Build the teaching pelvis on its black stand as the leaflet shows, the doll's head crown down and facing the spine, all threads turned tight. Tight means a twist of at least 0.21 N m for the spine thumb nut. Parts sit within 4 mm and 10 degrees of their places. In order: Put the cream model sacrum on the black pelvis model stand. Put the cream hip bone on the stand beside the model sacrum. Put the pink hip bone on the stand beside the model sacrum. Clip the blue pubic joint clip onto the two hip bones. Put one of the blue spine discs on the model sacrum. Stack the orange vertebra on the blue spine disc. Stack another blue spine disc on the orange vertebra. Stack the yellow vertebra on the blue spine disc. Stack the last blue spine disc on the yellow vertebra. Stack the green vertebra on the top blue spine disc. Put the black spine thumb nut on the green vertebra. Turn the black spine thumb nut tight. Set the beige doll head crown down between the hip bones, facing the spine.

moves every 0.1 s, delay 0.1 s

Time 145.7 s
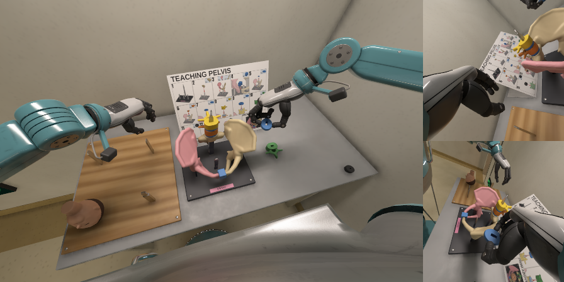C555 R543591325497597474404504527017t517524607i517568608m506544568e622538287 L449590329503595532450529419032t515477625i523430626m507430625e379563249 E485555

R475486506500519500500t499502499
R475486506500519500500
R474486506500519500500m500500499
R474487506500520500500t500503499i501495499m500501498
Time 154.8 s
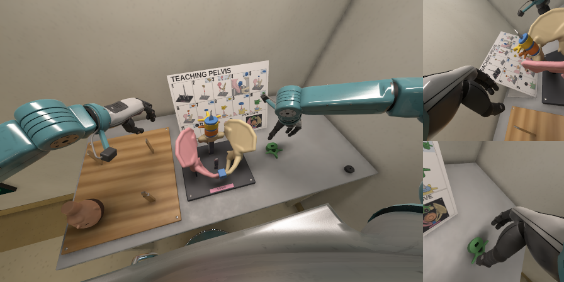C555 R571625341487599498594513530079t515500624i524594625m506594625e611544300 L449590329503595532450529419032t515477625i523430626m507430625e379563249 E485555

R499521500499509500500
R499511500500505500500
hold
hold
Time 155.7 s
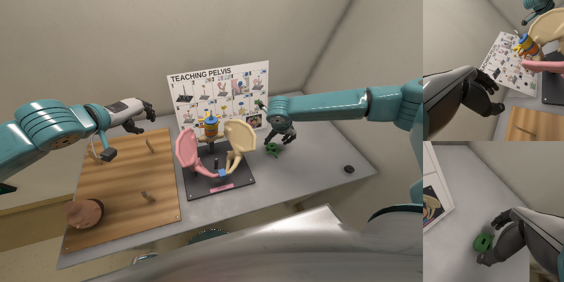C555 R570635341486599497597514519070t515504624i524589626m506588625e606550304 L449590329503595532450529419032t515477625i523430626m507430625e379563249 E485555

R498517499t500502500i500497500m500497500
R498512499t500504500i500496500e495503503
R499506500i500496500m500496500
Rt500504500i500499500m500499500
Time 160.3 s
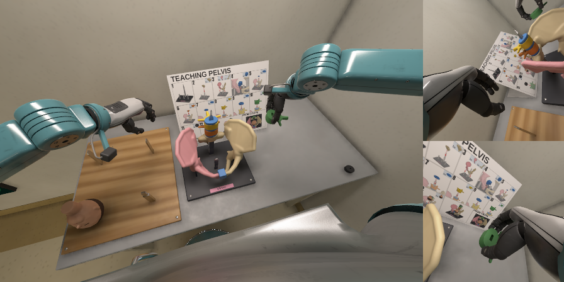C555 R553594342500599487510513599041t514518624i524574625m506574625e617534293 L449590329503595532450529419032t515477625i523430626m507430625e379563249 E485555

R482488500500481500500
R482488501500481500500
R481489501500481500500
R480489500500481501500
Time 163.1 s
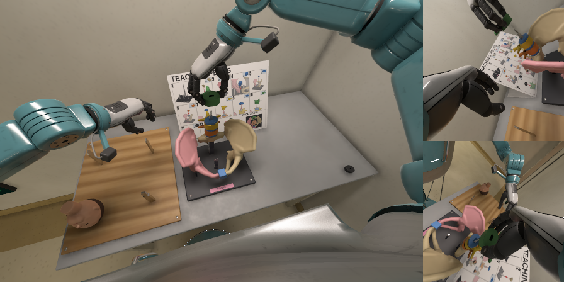C555 R501570334511599505404512475041t515518624i524574625m506573625e584526316 L449590329503595532450529419032t515477625i523430626m507430625e379563249 E485555

R499501498500499500500e501503500
hold
hold
R501506500500501499500
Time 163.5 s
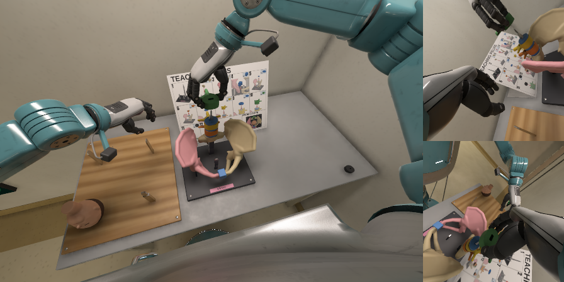C555 R501571333510599505404511473041t515518624i524574625m506573625e584528316 L449590329503595532450529419032t515477625i523430626m507430625e379563249 E485555

R501513500500502499500
R500515500
R500515500
R500515500
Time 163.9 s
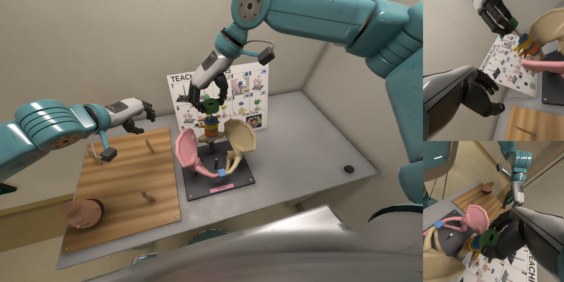C555 R501576333511599505404512475041t515518624i524574625m506573625e585529316 L449590329503595532450529419032t515477625i523430626m507430625e379563249 E485555

R500515500
R500515500
R500515500e501503500
R500513500
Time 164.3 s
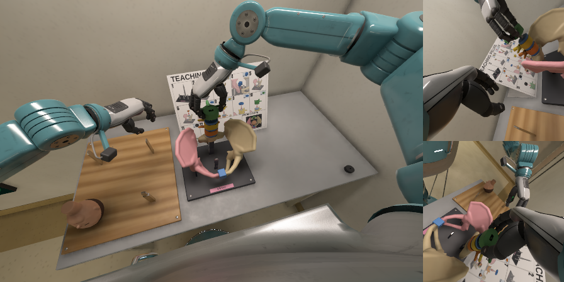C555 R501582333511599505404512475041t515518624i524574625m506573625e585533316 L449590329503595532450529419032t515477625i523430626m507430625e379563249 E485555

R500508500
R500505500
hold
hold
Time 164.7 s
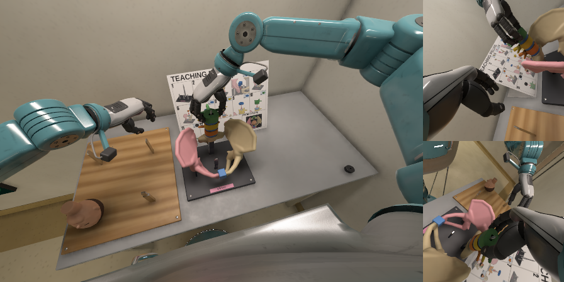C555 R501585333511599505404512475041t515518624i524574625m506573625e585533316 L449590329503595532450529419032t515477625i523430626m507430625e379563249 E485555

Rt501507499i499497499m500497499
Rt499500500i500499500m500499500
Rt500499500i500501500m500501500
Rt500499500i500502500m500502500
Rt500498500i500503500m500503500
Rt500498500i500503500m500503500
Rt500492500i500508500m500508500
Rt500492500i500509500m500510500
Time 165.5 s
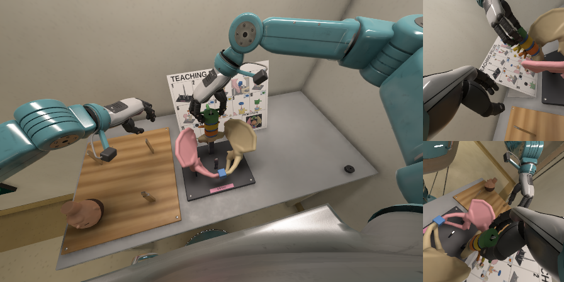C555 R501586333511599505404512475048t515515625i524578625m506577625e585533316 L449590329503595532450529419032t515477625i523430626m507430625e379563249 E485555

hold
hold
hold
hold
R501496497
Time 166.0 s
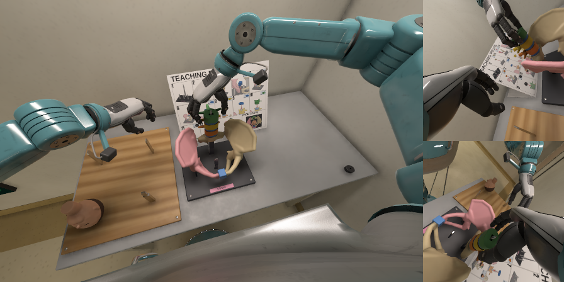C555 R501586333511599505404512475064t515507625i524586625m506586625e585533316 L449590329503595532450529419032t515477625i523430626m507430625e379563249 E485555

R501489492
R503481484499502500500
R507476474499505500500
R519481471500509500500
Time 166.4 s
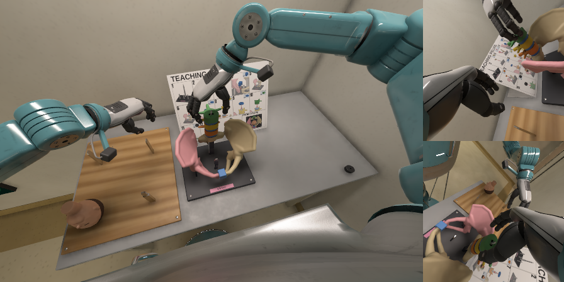C555 R502580328511599504404512477064t515507625i524586625m506586625e587531315 L449590329503595532450529419032t515477625i523430626m507430625e379563249 E485555

R535495476500513501500
R547507485499515501500e551504470
R552514491499515501500e551509464
R552517494499515501500e548511459
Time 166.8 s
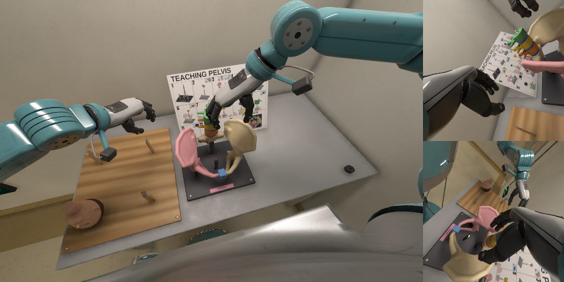C555 R517579319511599502401511496064t515507625i524586625m506586625e603530307 L449590329503595532450529419032t515477625i523430626m507430625e379563249 E485555

R552518495499515501500
R552518497499515501500
R551519498500514501500
R551519498500514501500
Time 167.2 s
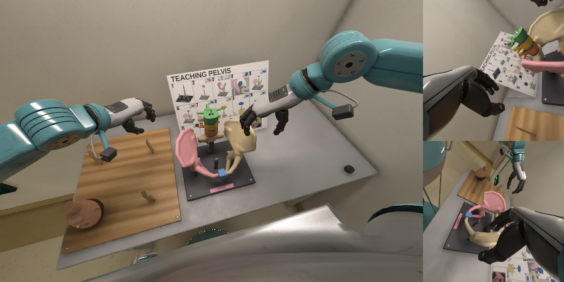C555 R540586317508600499402508518064t515507625i524586625m506586625e622535287 L449590329503595532450529419032t515477625i523430626m507430625e379563249 E485555

R551519498500514500500
R552520498500514500500
R552520499500514501500e513506450
R552520500500514501500e509505451
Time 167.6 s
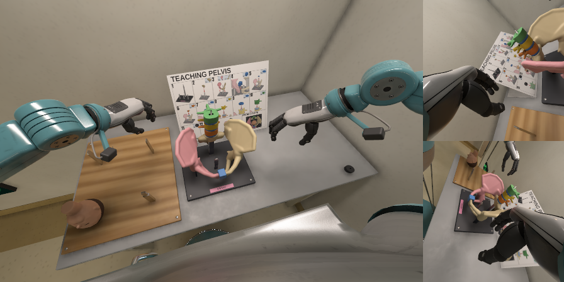C555 R562595316507600498408507538064t515507625i524586625m506586625e632539263 L449590329503595532450529419032t515477625i523430626m507430625e379563249 E485555

R551519500501514501500e504504457
R551520499500514500500e502501462
R551520499500514500500e500501467
R551520499501514500500e498503472
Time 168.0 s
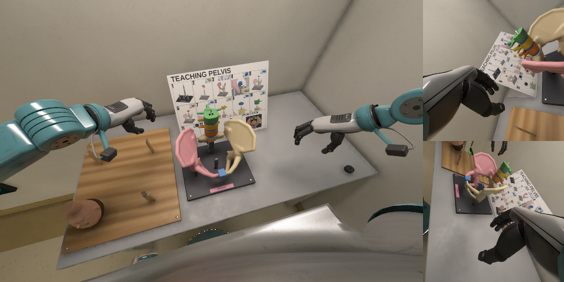C555 R584603315504600497418505556064t515507625i524586625m506586625e634540244 L449590329503595533450529419032t515477625i523430626m507430625e379563249 E485555

R551520499501514500500
R551521499501514501500
R551521500501514501500
R551521500501514500500
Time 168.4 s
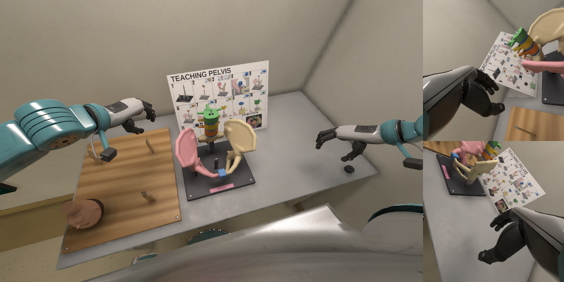C555 R606612314502600498431503572064t515507625i524586625m506586625e633541234 L449590329503595532450529419032t515477625i523430626m507430625e379563249 E485555

R551521499501514500500e498511493
R550522499501514500500
R550522499501514500500
R547522499501514500500
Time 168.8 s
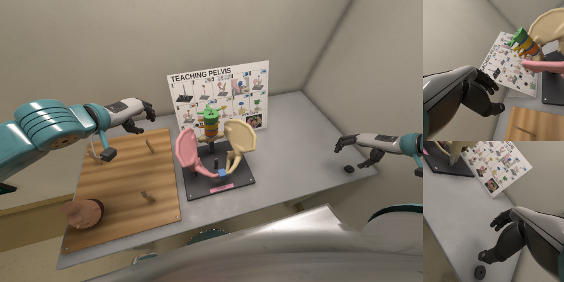C555 R627621314501600499447501585064t515507625i524586625m506586625e633545231 L449590329503595532450529419032t515477625i523430626m507430625e379563249 E485555

R542522499501513500500
R530521500501511500500
R514519500500508500500
R503514500
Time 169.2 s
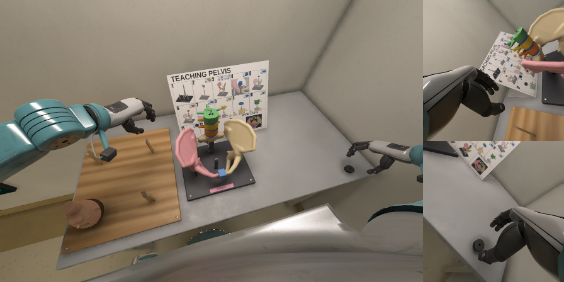C555 R643631313500600500463500593064t515507625i524586625m506586625e632550232 L449590329503595532450529419032t515477625i523430626m507430625e379563249 E485555

R500507500500501499500
hold
hold
hold
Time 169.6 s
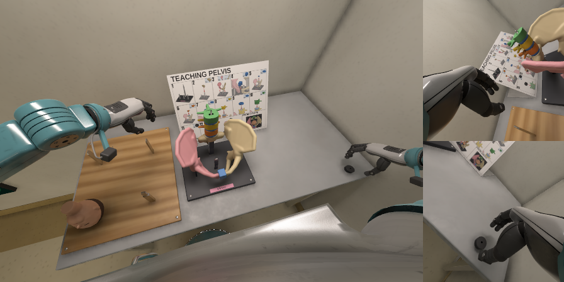C555 R643633313500600500465500594064t515507625i524586625m506586625e632552233 L449590329503595532450529419032t515477625i523430626m507430625e379563249 E485555

R500506500t500505500i499494500m500494500
R500512499500501500500t500511500i499489500m500489500
R500517500t500503500i500498500m500499500
R500520500t501508499i500497500m500497499
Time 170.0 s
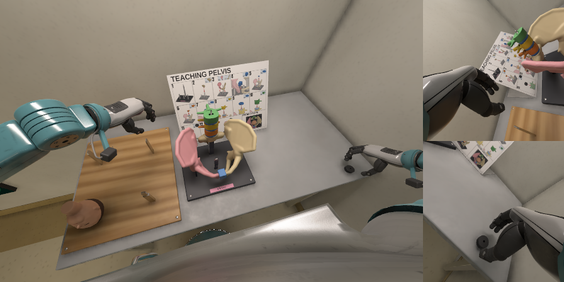C555 R643637313500600500466500594050t515514625i524579625m506579626e632553234 L449590329503595532450529419032t515477625i523430626m507430625e379563249 E485555

R500518500t500502500i500497500m500496500
R500513500t500504500m500495500
Rt500501500i500499500m500499500
R500502500t500507499i500497499m500498499
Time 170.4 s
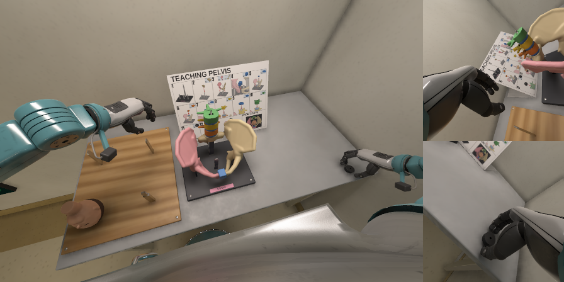C555 R643644313500600500466500594044t515517624i524576625m506576625e631557236 L449590329503595532450529419032t515477625i523430626m507430625e379563249 E485555

Rt500501500i500499500m500499500
Rt500505500i500496500m500496500
Rt500501500i500499500m500498500
Rt500504500i500495500m500495500
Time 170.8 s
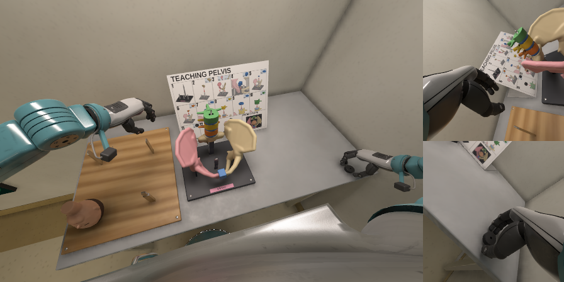C555 R643644313500600500466500594038t515521624i524573625m506574625e631557236 L449590329503595532450529419032t515477625i523430626m507430625e379563249 E485555

Rt500504500i500496500m500496500
Ri500496500m500496500
Rt500503500i500496500m500496500
Rt500503500i500496500m500496500
